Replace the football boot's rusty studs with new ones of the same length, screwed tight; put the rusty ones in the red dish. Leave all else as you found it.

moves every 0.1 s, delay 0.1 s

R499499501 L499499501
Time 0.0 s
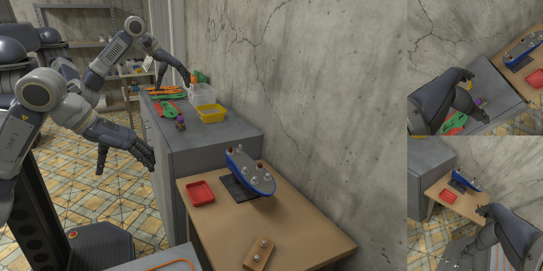C528 R455587365500600500595500530096t515488623i521606624m504606625r487607622l472604602e385595341 L473566469500600500405500470096t515512623i521394624m504394625r487393622l472396602e396568444

Rm500498500
Ri498500500m500481499r500489501l500498501
Ri496500500m500456485r500458494l502476507
Ri495500500m502444462r502436467l506446496
Rm502457456r503448447l507438468
Ri498500500m502481468r502476454l504461454
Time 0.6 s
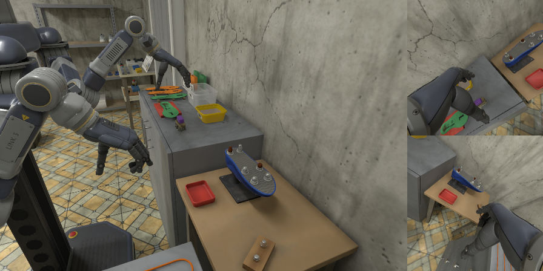C528 R456587366500600500595500530077t515488623i517605624m505554601r488551604l476565606e385595341 L473566469500600500405500470096t515512623i521394624m504394625r487393622l472396602e396568444

Rm501495486r501496475l502487462
Rm500499493r500500493l500501483
Rm500500495
Rr500500498 B504498504
Rl501500499 B514492515
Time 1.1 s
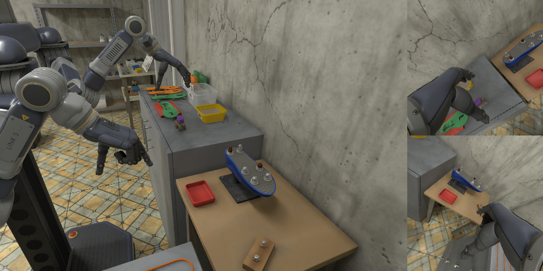C528 R456587366500600500595500530072t515488623i516605624m506544575r490540568l478539561e385595341 L473566470500600500405500470096t515512623i521394624m504394625r487393622l472396602e396568444

B528484530
B540478542
B547475548
B549474550
L498500502 B545476547
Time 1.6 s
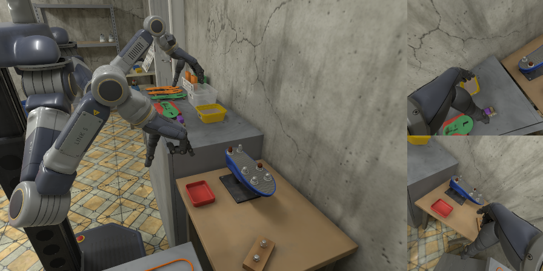C528 R487588378500600500590500543072t515488623i516605624m506544574r490540566l479539560e415595343 L490567483499600500410500457096t515512623i521394624m504394625r487393622l472396602e414568447

B536480539
B524487526
B510495511
hold
R495498499
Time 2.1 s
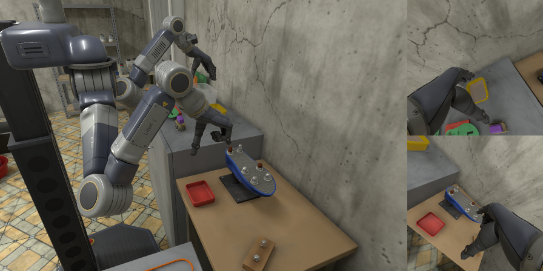C528 R509587390499600500585501552072t515488623i516605624m506544574r490540566l479539560e446595349 L501567495499600500415499448096t515512623i521394624m504394625r487393622l472396602e431568452

hold
hold
hold
hold
hold
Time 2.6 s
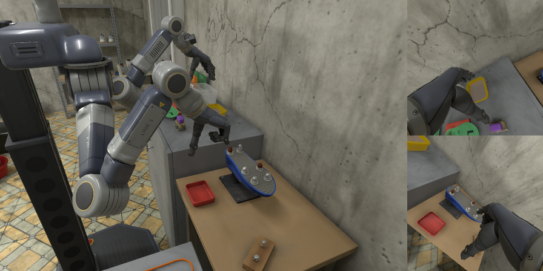C528 R508588390499600500586500552072t515488623i516605624m506544574r490540566l479539560e445595349 L501567495499600500414499448096t515512623i521394624m504394625r487393622l472396602e431568452

hold
hold
R515500511t500503501i500497501
R532502523t500511501i499489501
R537503535t500511501i499489501
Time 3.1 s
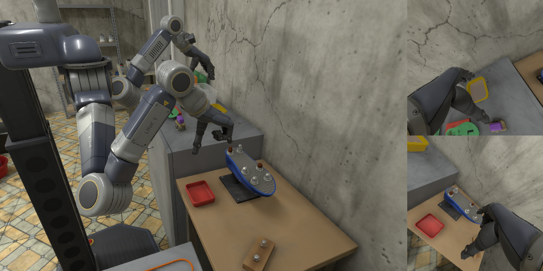C528 R512587393500600500586500552070t515489623i516604624m506544574r490540566l479539560e448594350 L500566495500600500414500448096t515512623i521394624m504394625r487393622l472396602e431568452

R533503545t500512500i500487500e538489512
R523503554t500511500i500488500e537489515
R513503559500502499500t500513500i500487500
R506506559500510499500t500514500i500487500
R503511556500520499500t500512500i500488500
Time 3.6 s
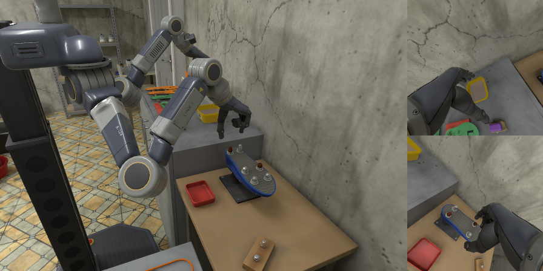C528 R526590420499600500587501549040t515509624i515583625m506544574r490540566l479539560e468589357 L500566495500600500415500448096t515512623i521394624m504394625r487393622l472396602e431568452

R501522546500530499500t500510500i500488500
R500533533500537499500t500509500i500493500
R500536517500535499500t500509500i500495500e505513527
R499531505500528499500t500501499i500496499e498512516
R499518500501516499500t501515496i502481495m500500498r500501498l500500498e497508508
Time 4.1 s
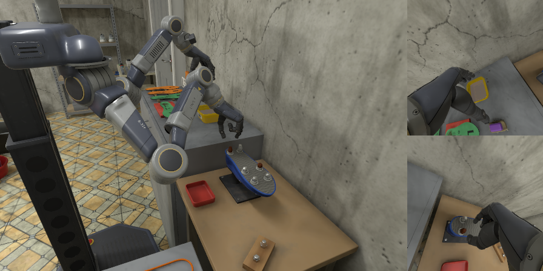C528 R528605438500600499600500494018t515524624i515570625m506544574r490540566l479539560e479592375 L500566495500600500415500448096t515512623i521394624m504394625r487393622l472396602e431568452

R499506499t500502500i500498500m501500500r500501500l500500499
Rt501517496i502486496m500500498r500501498l500500498
Rt500495502i499509503m500500501r500500501l500500501
hold
hold
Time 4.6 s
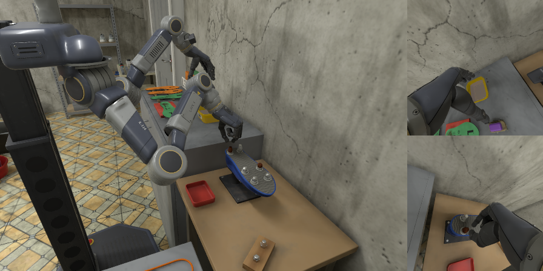C528 R528609438500600500599500485004t516533623i516561624m506543573r490540565l479539559e478594376 L500566495500600500414500448096t515512623i521394624m504394625r487393622l472396602e431568452

Rt499496501
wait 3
R498498501
R497498501
hold
hold
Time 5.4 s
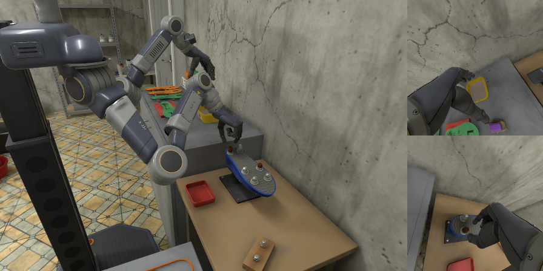C528 R527608438500600500599500486015t515526625i515567626m506544574r490540566l479539560e478594377 L500566495500600500414500448096t515512623i521394624m504394625r487393622l472396602e431568452

hold
R500507501
R500515501499501500500
R500518501
R500517501500501500500t500506500i500495500
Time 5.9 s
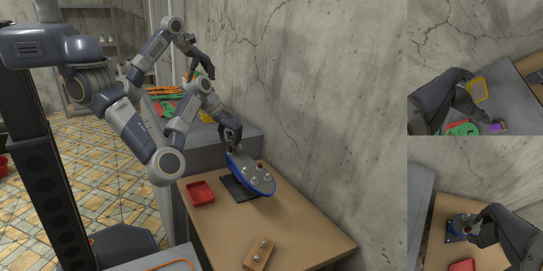C528 R528613438500600500599500485015t515526625i515567626m506544574r490540566l479539560e477596377 L500566495500600500414500448096t515512623i521394624m504394625r487393622l472396602e431568452

R499514500t500507500i500494500
R498510500i500493500
R498505500t500506500i500493500
Rt500505500i500498500
Rt500501500i501496499
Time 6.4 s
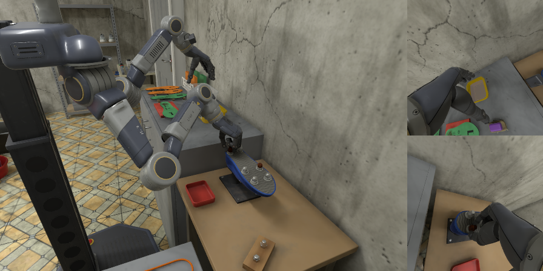C528 R528618438500600500599500484005t515533625i515562627m506544574r490540566l479539560e473599377 L500566495500600500414500448096t515512623i521394624m504394625r487393622l472396602e431568452

R498500501500498500500t501513495i503483494m500500499r500500499l500500499
R499500500500489500500t503525489i505471487m500500497r500500497l501500497
R499500500500480500500t504534483i507463480e493497483
R498499501500476500500i507465481m500500497r500500497
R498499501500472500500t502533484m500500497r500500497l501500498
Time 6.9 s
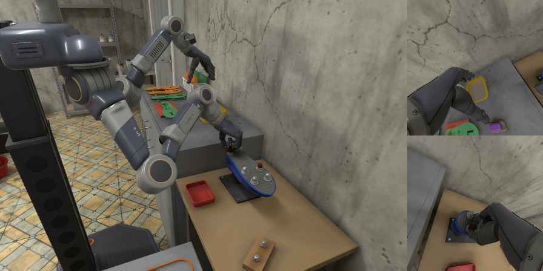C528 R528619438500600499600500504002t518535624i516560626m506544571r490540563l479539557e471599373 L500566495500600500414500448096t515512623i521394624m504394625r487393622l472396602e431568452

R498499502500462501500m500500497l501500498
R498499502500452501500t499532484m500500497r500500497l500500498e492485473
R497500502501447500500m500500497r500500497l500500498
R497500502501447500500
R498499501501448501500m500500497r500501497l500501498
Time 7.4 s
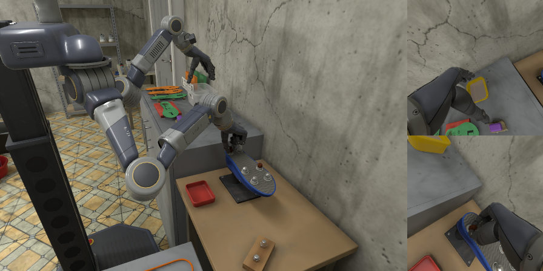C528 R528619438500600499566501575002t515535624i515560626m506544567r490540559l479539554e467593361 L500566495500600500415500448096t515512623i521394624m504394625r487393622l472396602e431568452

R498499500501450501500t504528487i506469485l500500498
R498499500501466500500t502512496i502487496m500500499r500500499l501500500
R498499501500486500500t502500500i500501500m500500502r500499502l500499501
R498499500500497500500t502499500i500502500m500500502
R498499500t501498500i499503500r500500501l500500501
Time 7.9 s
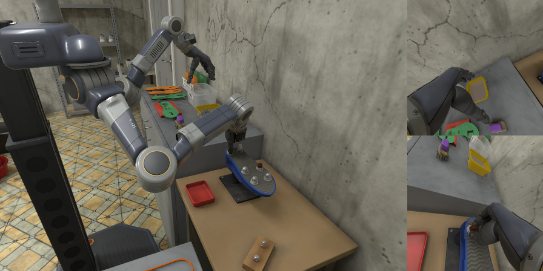C528 R528619438500600500512500599005t513533624i515561626m507544566r491540559l479539553e474586361 L500566495500600500415500448096t515512623i521394624m504394625r487393622l472396602e431568452

Rt501497500i499504500
Rt501493500i499506499m500500502r500500502l501500502
Rm500501503l500500503
Rt501496500i500503500m500501504l500500503
Rm500500502r500500502l500500503
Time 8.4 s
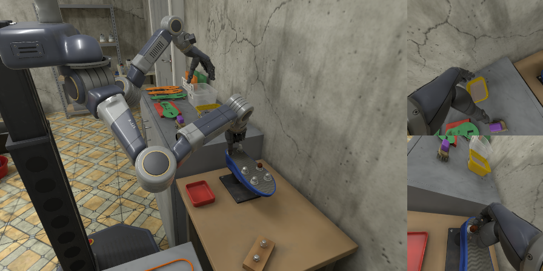C528 R528619438500600500512500599015t514527624i515568625m507545569r491540561l479539556e474586361 L500566495500600500414500448096t515512623i521394624m504394625r487393622l472396602e431568452

R499499500i500499500m499500502r500500502
R505499500m499500502l500500502
R513498498r500500502l500500502
R510498493m500500502r500500502
R501499488
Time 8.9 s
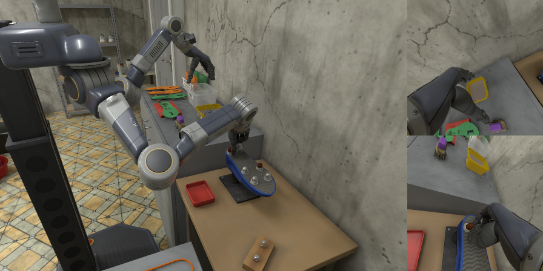C528 R532618438499600500512500599015t515526624i515568625m506544572r491540564l478539559e476585362 L500566495500600500414500448096t515512623i521394624m504394625r487393622l472396602e431568452

R485499491r499500502e489502489
R470499499m500499501
R474499514
R489499525i501492499m500499501
R512499521
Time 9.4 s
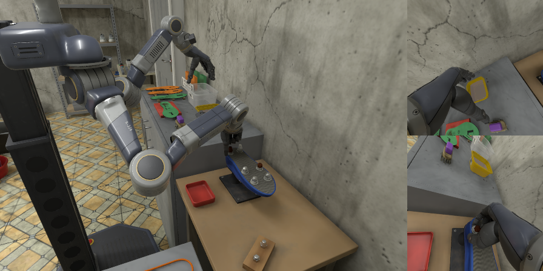C528 R524618439500600500512500599015t515526624i515569625m506543574r490540566l478539560e471587359 L500566495500600500415500448096t515512623i521394624m504394625r487393622l472396602e431568452

R529500506i500499500
R523500487
R508499474t492506499e493497489
R485499480
R469498495t500501500
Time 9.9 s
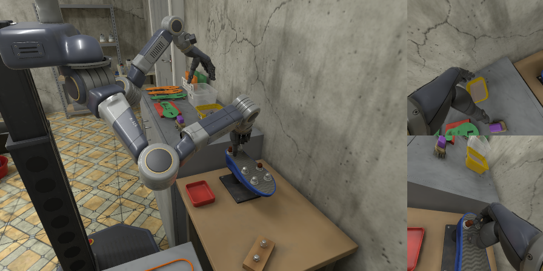C528 R532618435500600500512500599015t515526624i515567625m506543574r490540566l478539560e476585361 L501567495499600500414500448096t515512623i521394624m504394625r487393622l472396602e431568452

R473499514
R489500526i502491499
R512500521i500497499
R529500505i500499500
R523499487e508491501
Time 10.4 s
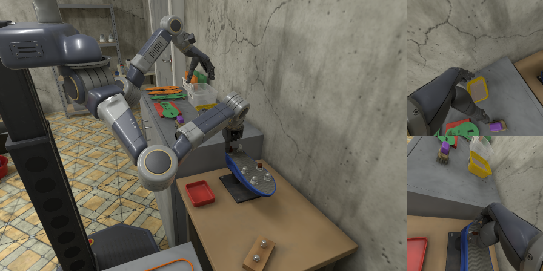C528 R527618442499600500511501599016t520524625i515567625m506543574r490540566l478539560e475587363 L500566495500600500414500448096t515512623i521394624m504394625r487393622l472396602e431568452

R509499474t491505499e494497489
R485499480e484505486
R468498496t499501500e481510489
R473498514e494506499
R489499525t501500500i502492499
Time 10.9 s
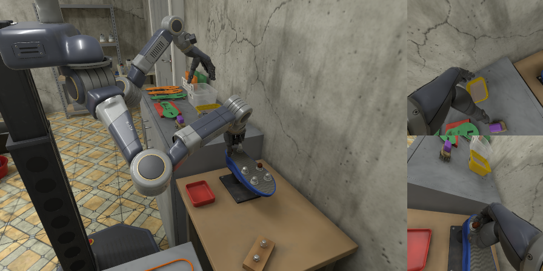C528 R525618436500600500512500599016t514526624i514571626m506543574r490540566l478539560e472587359 L500566495500600500415500448096t515512623i521394624m504394625r487393622l472396602e431568452

R512500520
R529500505i500499500
R523500487i499500500
R509499475t492505500
R485499481t497503500e485503486
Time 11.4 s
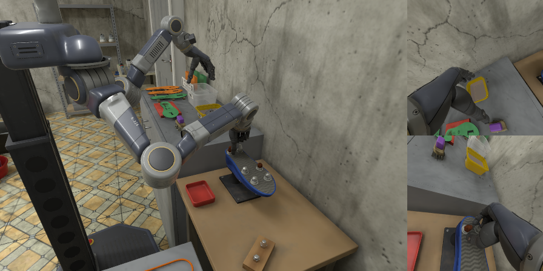C528 R532618438499600500512500599015t516525624i515567626m506543574r490540566l478539560e477585363 L500567495500600500414500448096t515512623i521394624m504394625r487393622l472396602e431568452

R469498495t499501500
R473499513
R489500525i502492499
R512499521
R529500506i500499500
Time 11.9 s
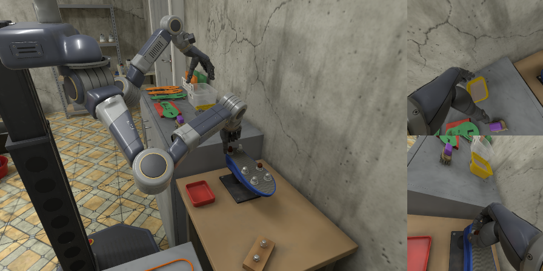C528 R524618442500600500512500599014t515527624i515567626m506543574r490540566l478539560e473587361 L499566495500600500414500448096t515512623i521394624m504394625r487393622l472396602e431568452

R523500487t499500500
R509499474t491505499e494497489
R486499480
R469498495t500501500
R473498514
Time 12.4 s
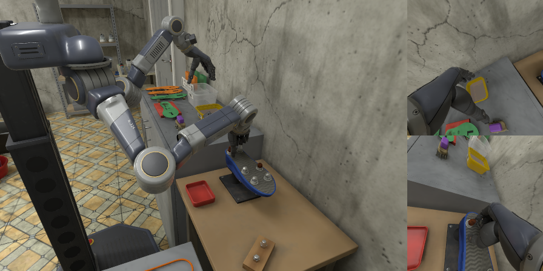C528 R529618435500600500513500599017t514526624i514573626m506543574r490540566l478539560e474586360 L500567495499600500414500448096t515512623i521394624m504394625r487393622l472396602e431568452

R489499526
R512500520
R528500505
R523499487e508491501
R509499475t492505499e494496489
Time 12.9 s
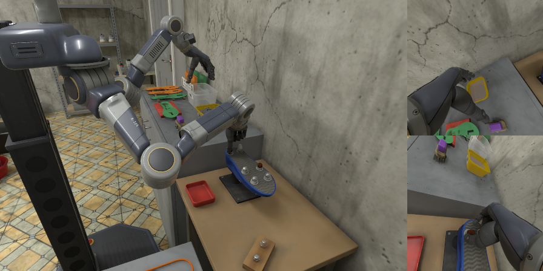C528 R531618441499600499512501599019t520522625i515567626m506543574r490540566l478539560e477586364 L500566495500600500414500448096t515512623i521394624m504394625r487393622l472396602e431568452

R485500480
R468499496
R473498514
R489499525t501500500i502492499
R512500520i500498499
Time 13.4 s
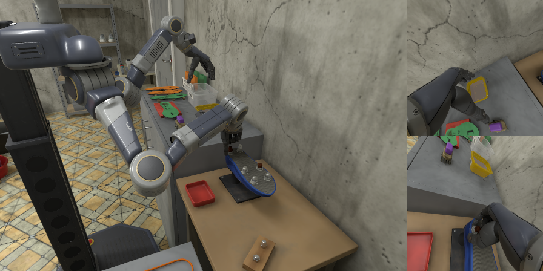C528 R524618439500600500512500599015t514526624i515568626m506543574r490540566l478539560e471588359 L500566495500600500415500448096t515512623i521394624m504394625r487393622l472396602e431568452

R529500505
R523499487t499500500e508490501
R508499475t492505499
R485499481
R469498495
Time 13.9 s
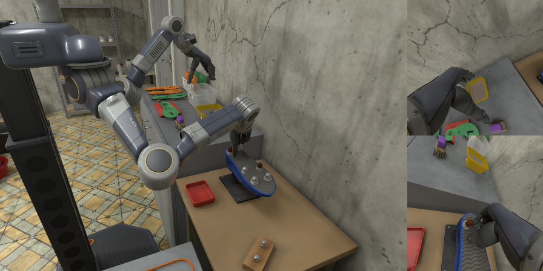C528 R532618435499600500512500599015t515526624i515567625m506543574r490540566l478539560e476585362 L500567495500600500414500448096t515512623i521394624m504394625r487393622l472396602e431568452

R480499507
R501500511i501492499
R510500510i501496500
Ri500499500
hold
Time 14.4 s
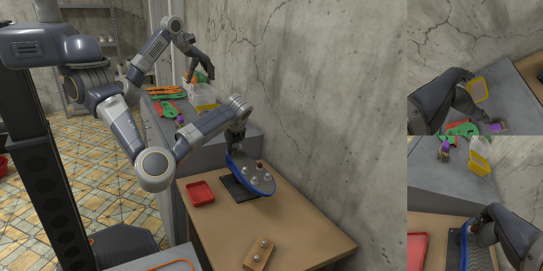C528 R528618439500600500512500599014t515526624i515567625m506543574r490540566l478539560e474587361 L500566495500600500414500448096t515512623i521394624m504394625r487393622l472396602e431568452

R498498500
hold
hold
R507499499
R514499497
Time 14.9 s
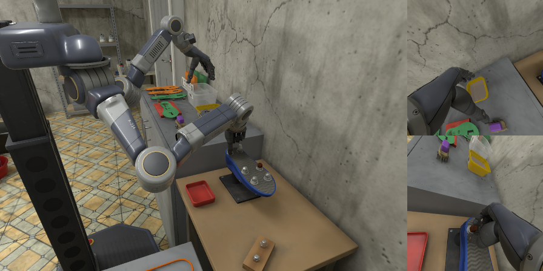C528 R528618438500600500512500599014t515527624i515567625m506543574r490540566l478539560e474587362 L500566495500600500414500448096t515512623i521394624m504394625r487393622l472396602e431568452

R509499492
R498498488
R481498493500500499500e488503489
R469499502
R475500517
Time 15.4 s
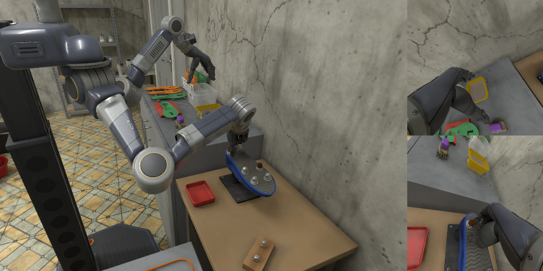C528 R528618435501600500512500599017t515527624i514574626m506543574r490540566l478539560e473586360 L500567495500600500415500448096t515512623i521394624m504394625r487393622l472396602e431568452

R495499525i501493499
R516499519i500498500
R529500502
R521499484
R504499474t492506499e491499488
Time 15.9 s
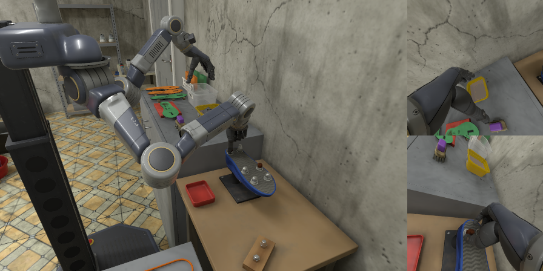C528 R531618441500600499512501599018t518522625i515567625m506543574r490540566l478539560e477585364 L500566495500600500414500448096t515512623i521394624m504394625r487393622l472396602e431568452

R481499483e483504485
R469499499t500501500
R475499517t501500500
R494499525i502493499
R516500518i500498500
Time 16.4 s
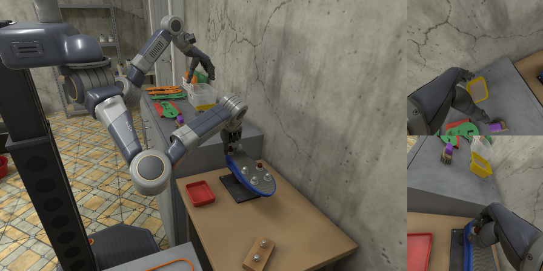C528 R524617439500600500512500599014t515527624i515568626m506543574r490540566l478539560e471588360 L500566495500600500415500448096t515512623i521394624m504394625r487393622l472396602e431568452

R529500502
R521499484
R504499474t491505500e492499488
R481499483t497503500e483504484
R469498499t499501500
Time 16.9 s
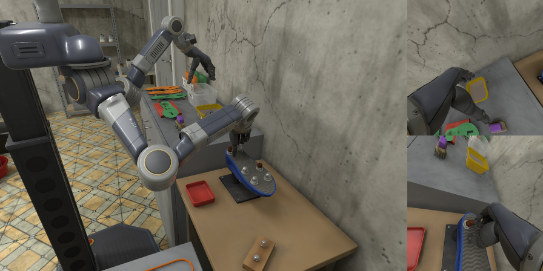C528 R531618435500600500512500599015t515526625i515567626m506543574r490540566l478539560e475585362 L500567495499600500414499448096t515512623i521394624m504394625r487393622l472396602e431568452

R475499517i501497499
R494499525i501493499
R516500518i500498500
R529500502
R521499484i500500499
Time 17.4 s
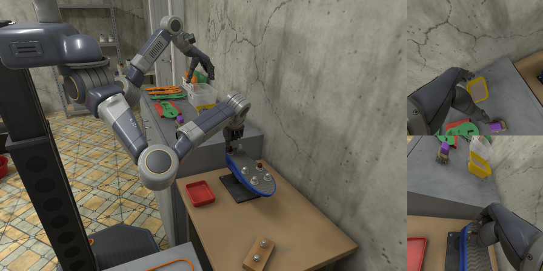C528 R528618442499600499511501599017t522524625i515567626m506543574r490540566l478539560e475586363 L500566495500600500414500448096t515512623i521394624m504394625r487393622l472396602e431568452

R504499475t491506499i500500499
R481499483t498502500e483505485
R468498499e484507488
R475499517t501500500i501497500
R494499525i501493500
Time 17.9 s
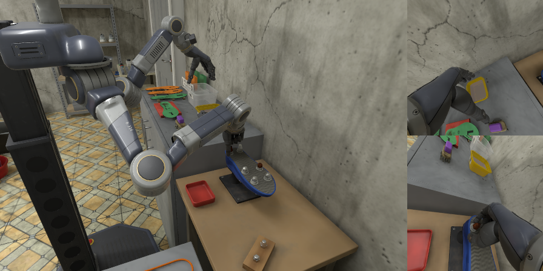C528 R524618436500600500512500599016t514526625i515570625m506543574r490540566l478539560e471587359 L500567495500600500415500448096t515512623i521394624m504394625r487393622l472396602e431568452

R516499518i500498500
R528500503
R513500492
R495500488500503499500t491505499
R489500492500519500500t495505499e481508487
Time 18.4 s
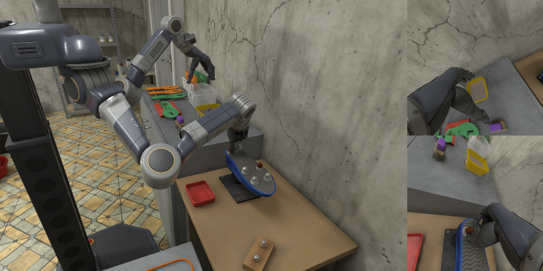C528 R530618440500600500512500599016t516524625i515567625m506543574r490540566l478539560e477586363 L500567495500600500414500448096t515512623i521394624m504394625r487393622l472396602e431568452

R493499497500537500500t499501499
R496498500500544499500
R498499501500546499500t501504500i500496500
R499499501500546500500t501503500
R500499500500543500500i500496500
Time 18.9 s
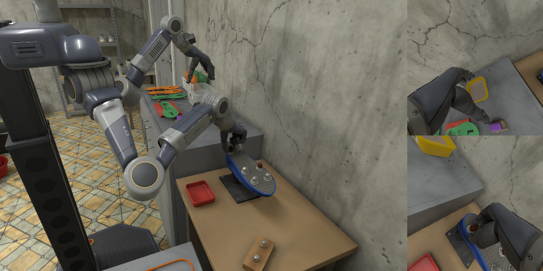C528 R528618438500600500574500567011t514528624i515565625m506543574r490540566l478539560e467592360 L500566495500600500414500448096t515512623i521394624m504394625r487393622l472396602e431568452

R500499500500527499500t500503500i500495500
R499499500500510499500i500495500
Rt500503500i500495500
R498500500499496500500t500503501i500500499e502496496
R498500500499477501500t500503500i500500499e501489487
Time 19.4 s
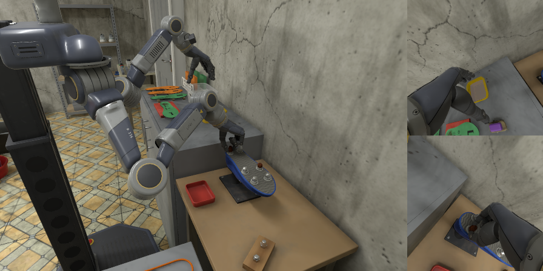C528 R528618439501600500592499540006t515532624i515562626m506543574r490540566l478539560e467596365 L500566495500600500415500448096t515512623i521394624m504394625r487393622l472396602e431568452

R498500500499458501500t500504500
R499499500500450500500t500505498i501491498m500500499r500501499l501500499
R499498500501448500500t501510497i503484496m500500497r500500497l501500497
R499498500501448500500t502515494i504479493
R499498500501447500500m500500497r500500497
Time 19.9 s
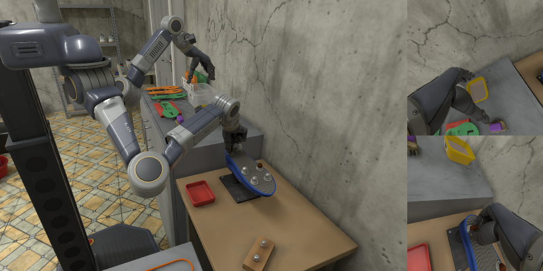C528 R528618438500600499534501594003t515534624i516561626m506543573r490540564l479539558e470588359 L500566495500600500414500448096t515512623i521394624m504394625r487393622l472396602e431568452

R498498500501447501500t502516494m500500497r500500497l501500497
R498498501500447500500m500500497e535476527
R498498501500446500500m500500497r500500497
R498498500500446500500i501483494m500500497r500501497l500500498
R498499501500447500500e529475542
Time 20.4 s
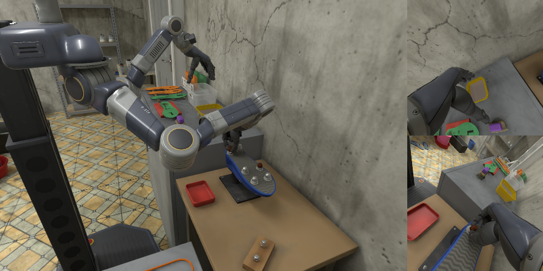C528 R528618438500600500439500579003t514534624i517560625m506544568r490540560l479539555e487577371 L500566495500600500414500448096t515512623i521394624m504394625r487393622l472396602e431568452

R499499501500450500500t504516495m500500497r500501497l500501498
R499497501500467500500e514482528
R498496500t504517494m500500497r500501498l500501498
hold
hold
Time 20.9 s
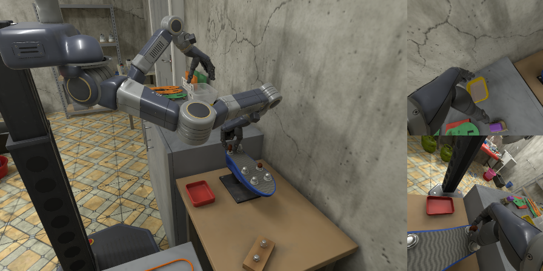C528 R528617439500600500405500531003t515533624i516559625m506544564r490541557l478540552e497567386 L500566495500600500414500448096t515512623i521394624m504394625r487393622l472396602e431568452

R499499500500500500500m500501499r500502499l500501499
hold
hold
R499497501e501494500
R498493500500501499500e502490497
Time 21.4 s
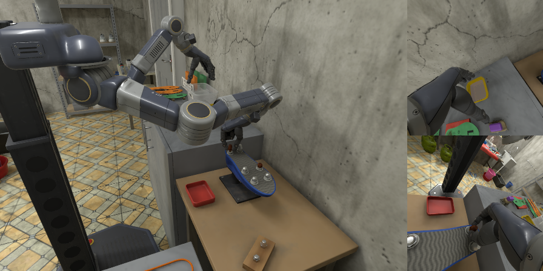C528 R528617439500600500405500531004t516534624i516559626m507545563r490543556l478541551e497567386 L500566495500600500414500448096t515512623i521394624m504394625r487393622l472396602e431568452

R496480498500509499500e500487487
R493469496500519500500e495491476
R481474486500529500500e482503455
R468484477500536500500e467515439
R461492471500540500500e453521435
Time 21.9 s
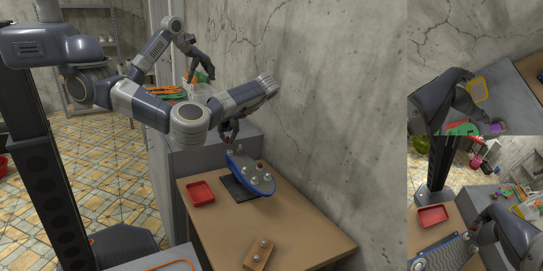C528 R523606435501600499421501561004t516534624i516559626m507545563r490543556l478541551e493564374 L500566495500600500414500448096t515512623i521394624m504394625r487393622l472396602e431568452

R458497470501541500500e443523441
R455501470501529501500e442521453
R454506469500513501500e447518467
R463522475e455521481
R476541483e464525493
